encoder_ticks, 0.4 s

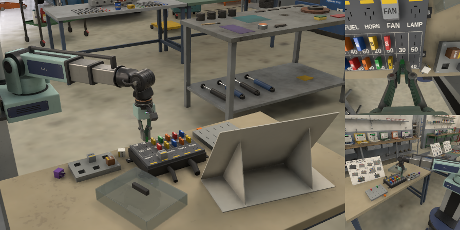R joints 62 93 95 95 0 -93 29, 355 -573 94, 0 0 -100, -100 2 0, 8. Torso joints 601. Base. Camera -210 -1816 812, 44 79 -42, 87 -49 -2
2753,3102,95,95,2048,992,2380,8,601,0,0,2048

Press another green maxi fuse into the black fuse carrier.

2753,3096,94,94,2049,999,2380,0,601,0,0,2048
